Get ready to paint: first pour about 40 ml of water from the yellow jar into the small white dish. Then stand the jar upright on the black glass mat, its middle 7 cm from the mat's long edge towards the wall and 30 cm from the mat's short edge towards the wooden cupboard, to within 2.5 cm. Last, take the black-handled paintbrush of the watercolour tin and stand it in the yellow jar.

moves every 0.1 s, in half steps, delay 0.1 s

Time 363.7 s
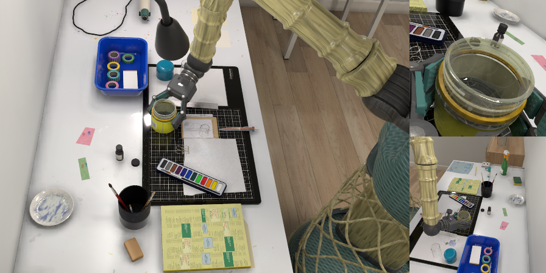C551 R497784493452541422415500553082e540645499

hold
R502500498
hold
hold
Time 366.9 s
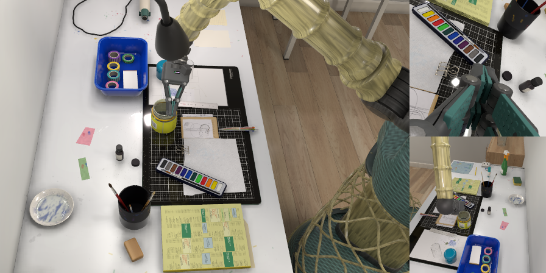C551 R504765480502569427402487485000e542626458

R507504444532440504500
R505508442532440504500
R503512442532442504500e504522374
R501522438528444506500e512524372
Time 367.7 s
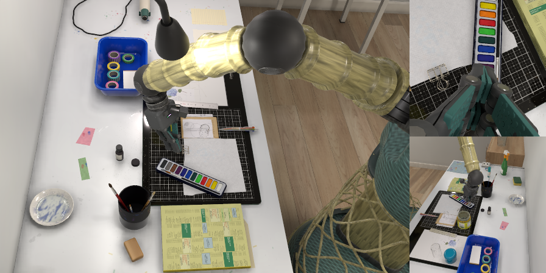C551 R506774454534591476444499417000e546632413

R503538450506476510500
R502530466504482506500
R502518476502488504500
R502508486
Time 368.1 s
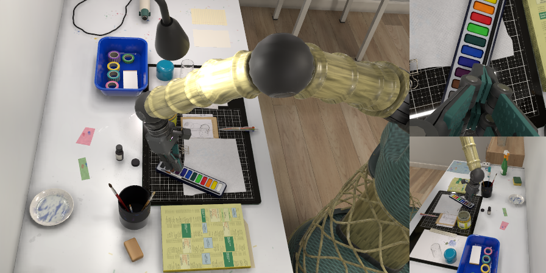C551 R507782444532594485460500409000e548635402

R502500496500500502500
hold
hold
R502500500
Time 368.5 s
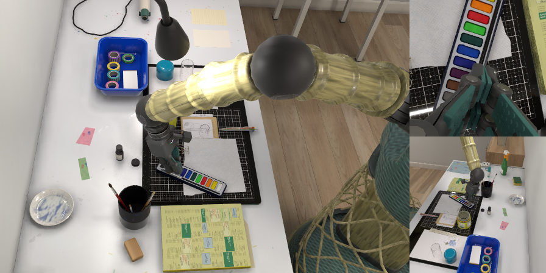C551 R507782443531594486460499408000e549635401

hold
R502498500
R504494498
R506492496
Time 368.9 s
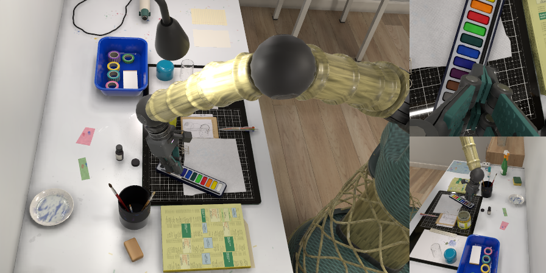C551 R507782443531594486460499408000e549635401

R504494496
R502496498
hold
hold
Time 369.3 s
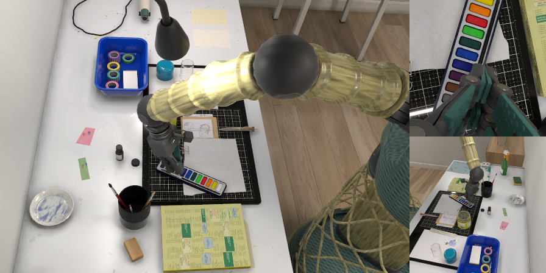C551 R508781442531594486460499408000e550634400

R500500500
R498504502
R498508502
R498510504
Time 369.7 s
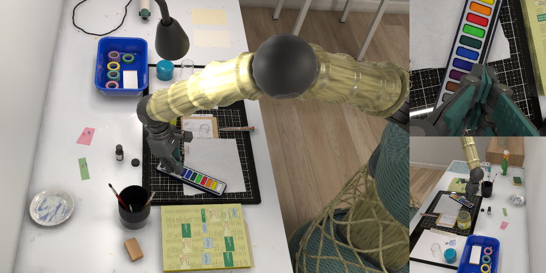C551 R508782443531594486460499408000e549635401

R496510504
R496508504
R498508502
R500508500
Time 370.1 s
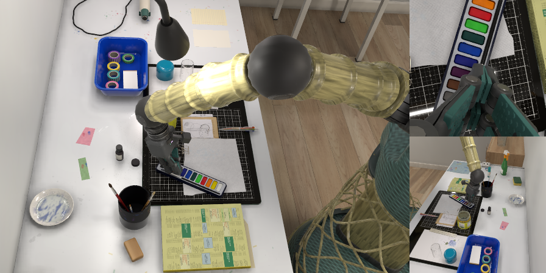C551 R507784443531594486460499408000e548636401

R502508500e498510492
R502508500e498510492
R500508498e498506496
R500508500e496504502
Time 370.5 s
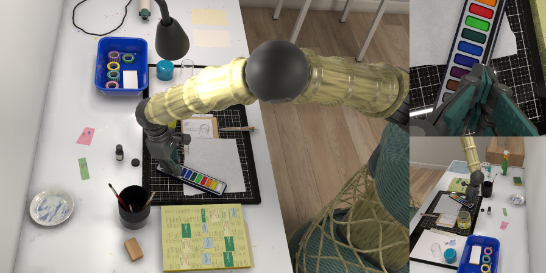C551 R507786443531594486460499408000e547638401

R502498500e502498500
hold
hold
hold
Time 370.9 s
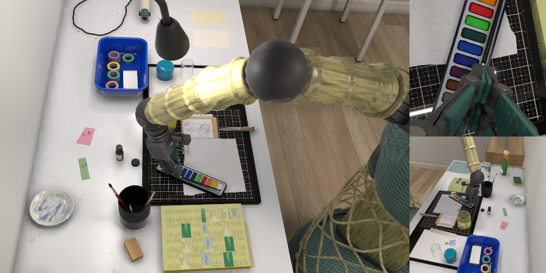C551 R507786443531594486460499408000e547638401

hold
hold
R500498500
R502496498
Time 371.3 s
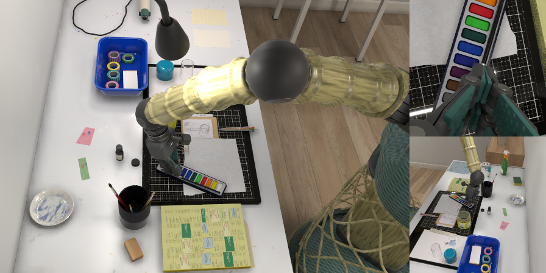C551 R507786443531594486460499408000e547638401

R510496496
R518498492
R522500490
R526500490
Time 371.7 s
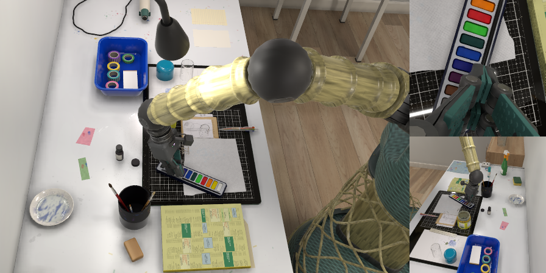C551 R510786442531594486460499408000e548637400

R526498490
R524496490
R514490494
R506484498
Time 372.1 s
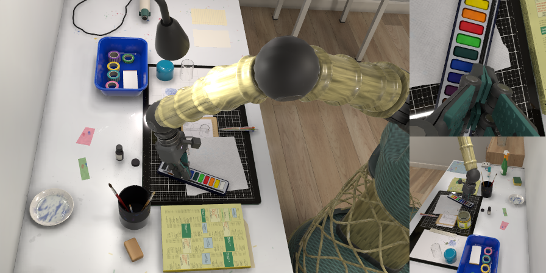C551 R514785440531594486460499408000e551634399

hold
R500496500
hold
hold
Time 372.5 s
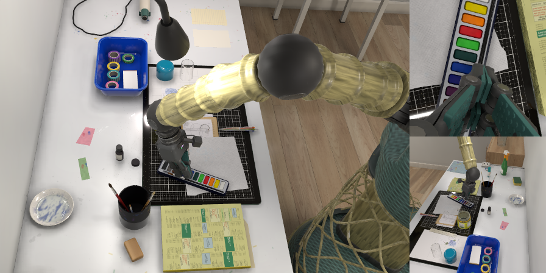C551 R514784440531594486460499408000e551633399

R526496492500496500524e514492484
R554492481502494500500
R578488471502494500500
R594488467502494500500e546462473
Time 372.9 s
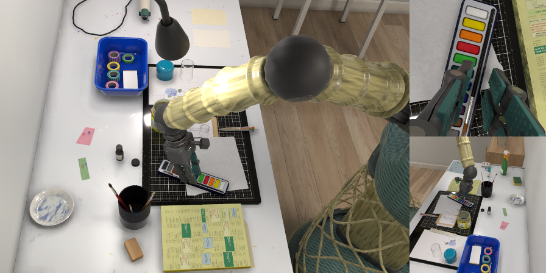C551 R525782436532594488464500407024e557629395

R598494465500494500500e546466471
R596498465e542472477
R588502469500498498500
R576506475
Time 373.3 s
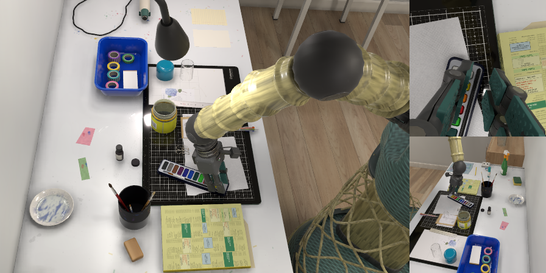C551 R545782429532594489466500406024e566622390

R554514481
R534520488
R512520494
R498516500
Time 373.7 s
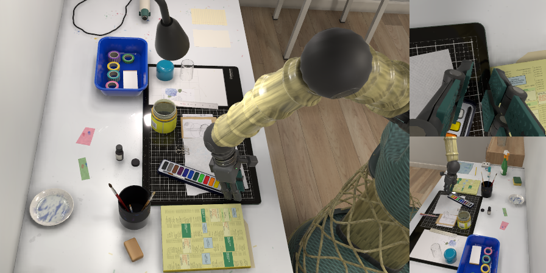C551 R553785426532594489466500406024e567622390

R494508502
hold
R500500500
Re502504492
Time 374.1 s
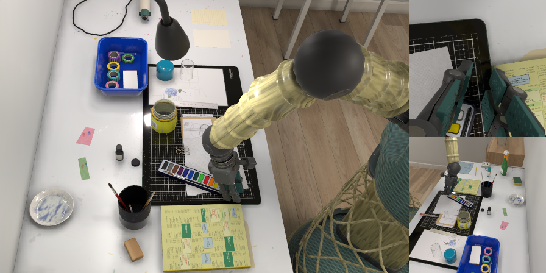C551 R552787426532594489466500406024e564623391

hold
hold
hold
hold
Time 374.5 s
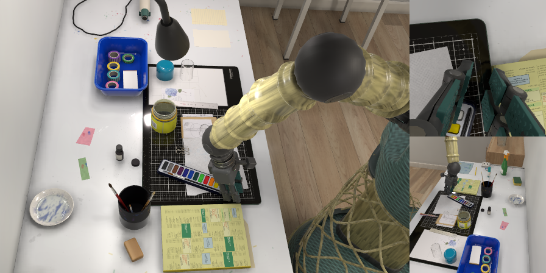C551 R552787426532594489466500406024e565624390

R500500500500500500476
hold
hold
hold
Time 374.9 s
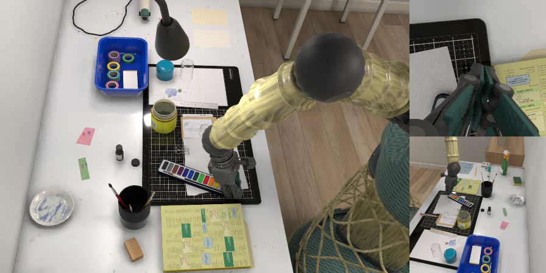C551 R552787427532594489466500406000e565624390

hold
hold
hold
R494476502
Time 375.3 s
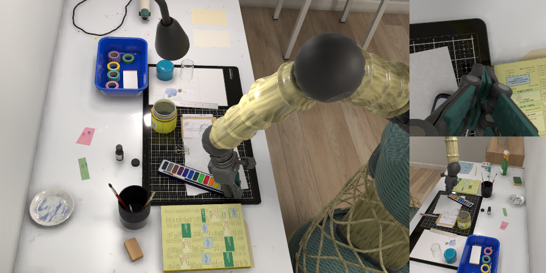C551 R552787427532594489466500406000e565624390

R480456506
R448464519
R414486531e476520508
R397500537e460536511
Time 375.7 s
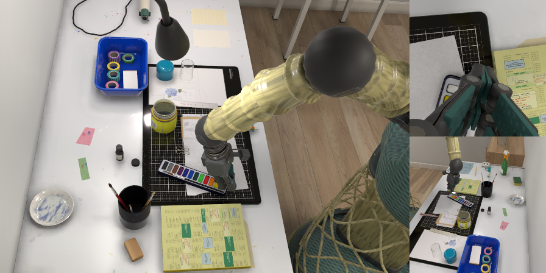C551 R544780429532594489466500406000e567621391

R396502535e456536517
R406498533e458532521
R414496533e462530521
R422500527e466526520
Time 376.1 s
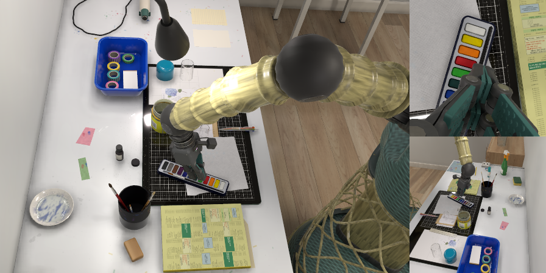C551 R522780437533594489466500406000e558629394

R434504523e470524518
R456514517e474524514
R474522508e478524510
R488524504e484518506
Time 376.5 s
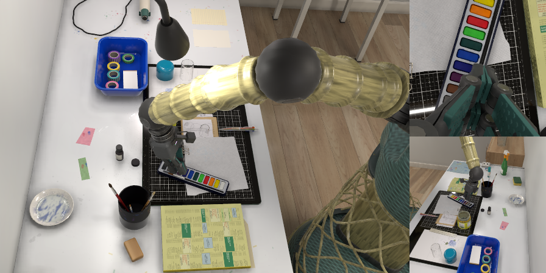C551 R509783442533594489466500406000e550636398

R498518500e492512502
R502508498
hold
R502498500
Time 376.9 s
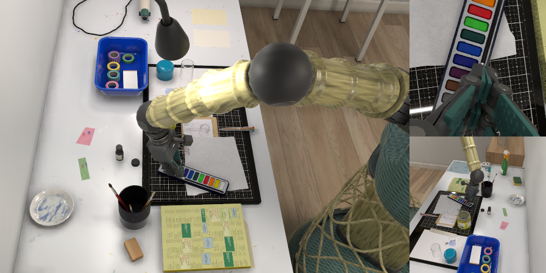C551 R509786442533594489466500406000e549638399

hold
hold
hold
R502500498
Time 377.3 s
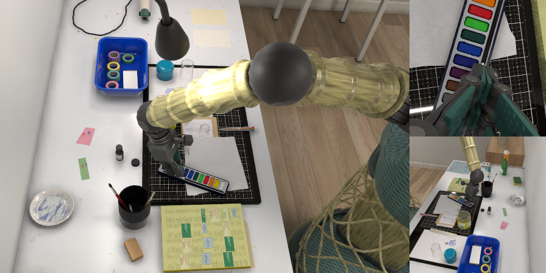C551 R509786442532594489466500406000e549638399

hold
R500500500
hold
hold
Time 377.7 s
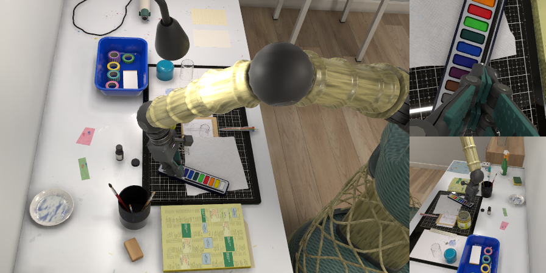C551 R509786442532594489466500406000e548638399

R502500500
hold
hold
hold
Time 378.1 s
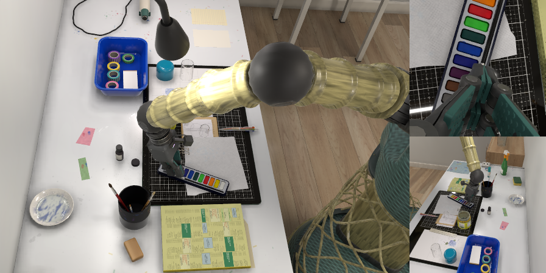C551 R509786442532594489466500406000e548638399

R502496500
R504492500
R508494502
R510498504
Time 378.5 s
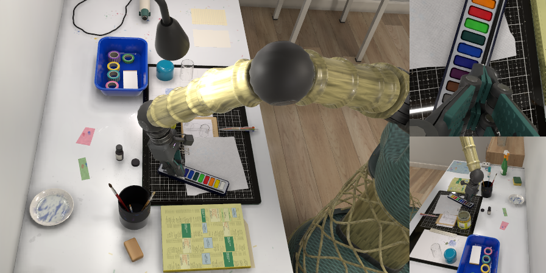C551 R509785442532594489466500406000e549637399

R506500504
R502502502
R500504500
hold
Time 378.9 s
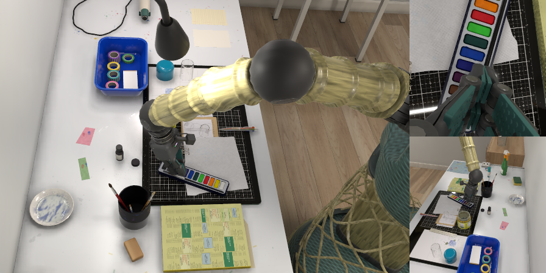C551 R510786443533594489466500406000e549637399

R500500500
hold
R500500500
hold
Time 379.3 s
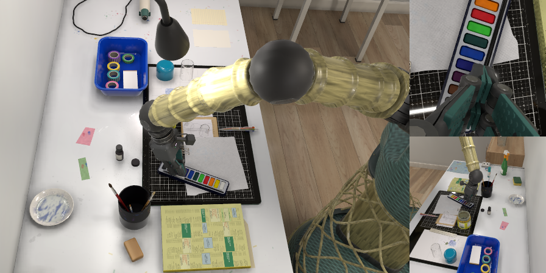C551 R510786443532594489466500406000e548637399

hold
hold
R500500500
R498500502
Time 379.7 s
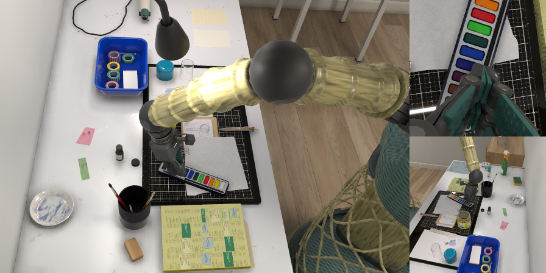C551 R510786443532594489466500406000e548637399

R496500502
hold
R500498500
hold
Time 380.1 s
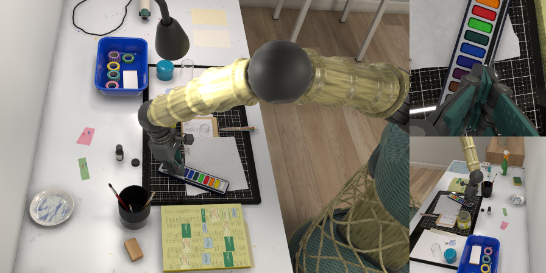C551 R509786443532594489466500406000e548638400

hold
hold
R502496498
R504494498
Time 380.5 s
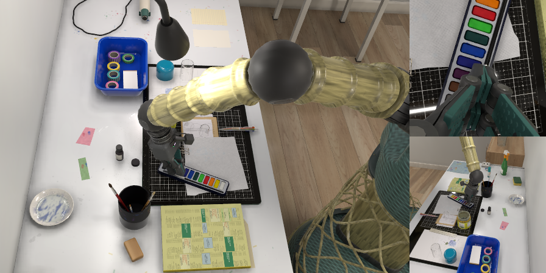C551 R509786443533594489466500406000e548637400

R508494498
R512496496
R508500496
R502502498
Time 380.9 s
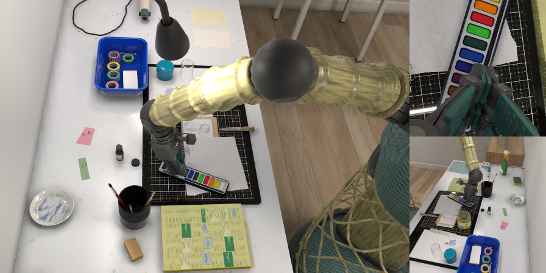C551 R511785443532594489466500406000e549636399

R500504500
R498502502
hold
R498500500
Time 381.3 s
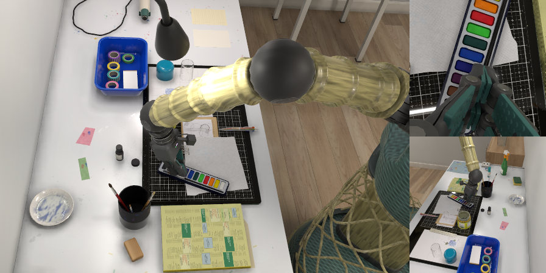C551 R511786443532594489466500406000e549637400

R500500500
hold
hold
R500498500
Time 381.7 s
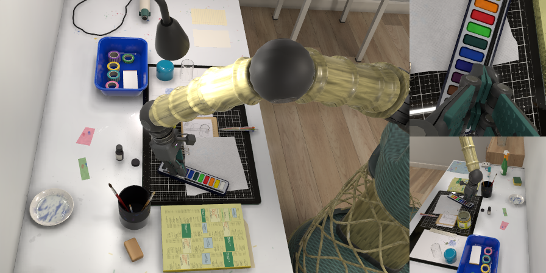C551 R511786443532594489466500406000e549637400

R498496500
R494496502
R492498502
R496500502
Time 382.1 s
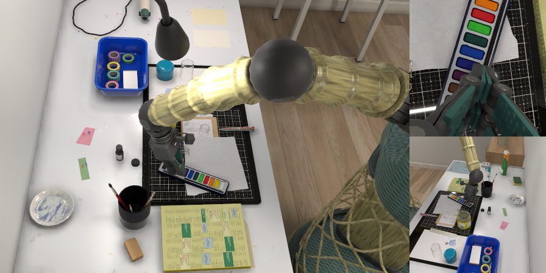C551 R510785443532594489466500406000e549637400

R500502502
R500504500
R500504500
hold
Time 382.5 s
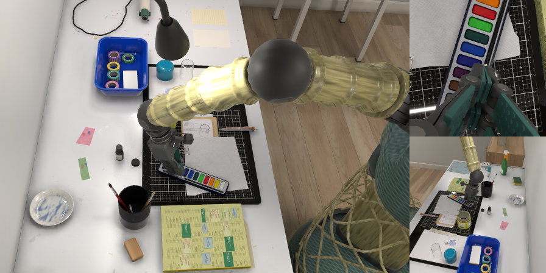C551 R509786444532594489466500406000e548638400

hold
R502496500
R502492498e504498492
R504494498
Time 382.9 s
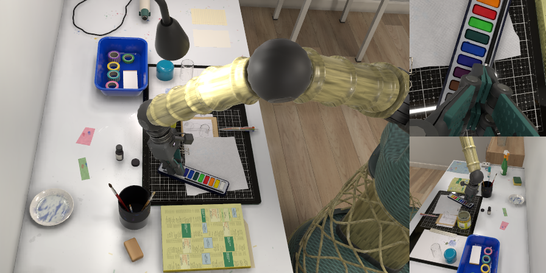C551 R509786444532594489466500406000e548638400

R506498498
R504502498
R502502498
R500502500
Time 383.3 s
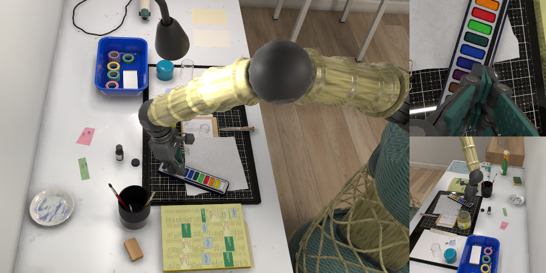C551 R510786443532594489466500406000e548637399

R500502500
R500502500
hold
hold
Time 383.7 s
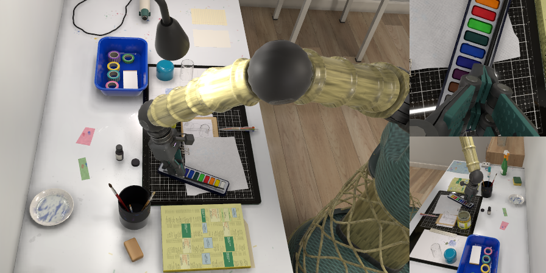C551 R510786443532594489466500406000e548638400

hold
hold
R502498500
R506498498
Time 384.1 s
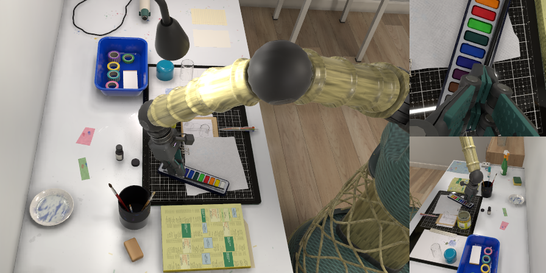C551 R510786443532594489466500406000e548638400

R510500496
R512500496
R512498496
R508498496
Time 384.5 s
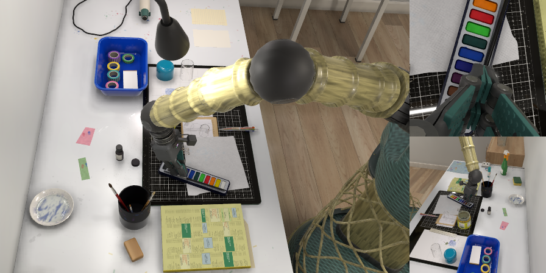C551 R511786443532594489466500406000e549637399

hold
hold
hold
hold
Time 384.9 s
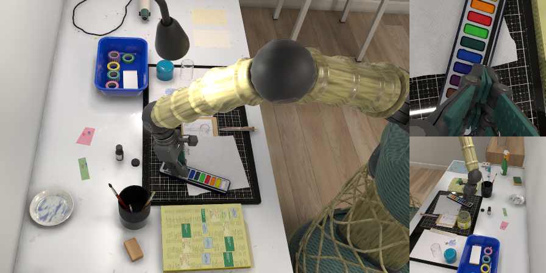C551 R512786442532594489466500406000e549636399

R504498500
R510498498
R516498496
hold
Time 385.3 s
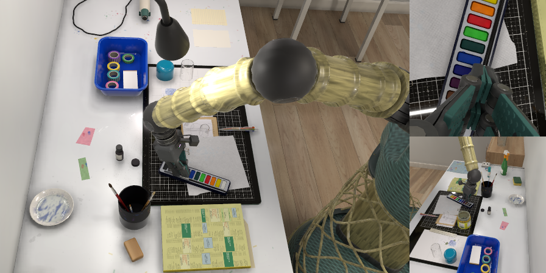C551 R513786442532594489466500406000e549636399

R504500498
hold
hold
hold
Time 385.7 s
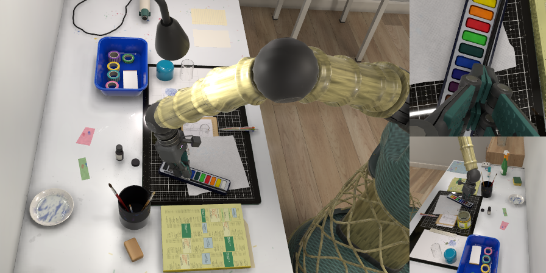C551 R514786442532594489466500406000e550635399

hold
R508498498
R516498494
R522500492e510496490
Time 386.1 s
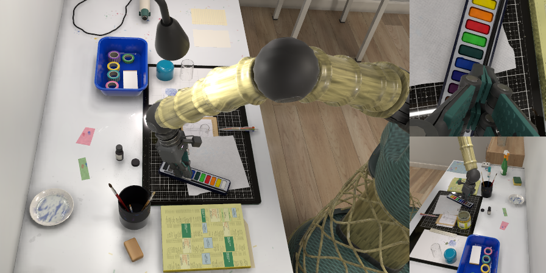C551 R515786441532594489466500406000e550635399

R522500494
hold
R504500498
hold
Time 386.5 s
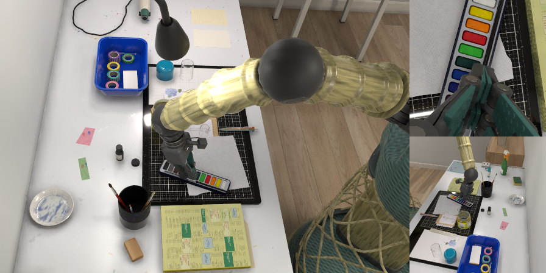C551 R518786440532594489466500406000e552634397

hold
hold
R502488500
R500480500
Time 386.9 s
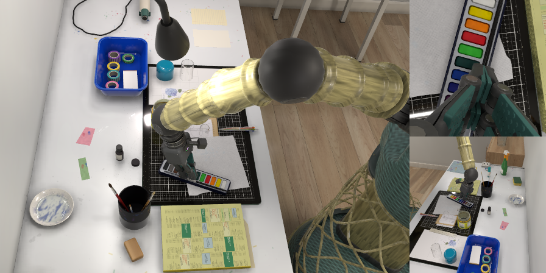C551 R519786440532594489466500406000e552634397

R500484500
hold
hold
hold
